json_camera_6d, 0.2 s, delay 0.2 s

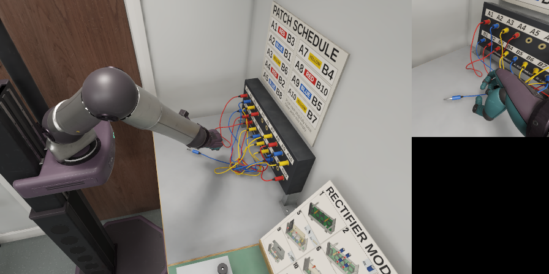R -2 32 1022, -24 44 86, 82 -38 43, 8, tips 18 30 107, 18 64 108, 7 43 74, -10 40 66, -21 39 59. Base. Camera 836, -1 -73 -69
{"arm": {"position": [-0.002, 0.032, 1.022], "rotation": [-0.522, -0.809, 0.271, 0.818, -0.385, 0.428], "gripper": 0.008, "thumb": [0.018, 0.030, 0.107], "index": [0.018, 0.064, 0.108], "middle": [0.007, 0.043, 0.074], "ring": [-0.010, 0.040, 0.066], "little": [-0.021, 0.039, 0.059]}, "base": [0.000, 0.000, 0.000]}

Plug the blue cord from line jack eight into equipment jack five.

{"arm": {"position": [-0.024, 0.032, 1.072], "rotation": [-0.816, -0.576, 0.054, 0.474, -0.612, 0.633], "gripper": 0.008, "thumb": [0.018, 0.030, 0.107], "index": [0.017, 0.064, 0.107], "middle": [0.007, 0.043, 0.074], "ring": [-0.010, 0.040, 0.065], "little": [-0.021, 0.039, 0.059]}, "base": [0.000, 0.000, 0.000]}
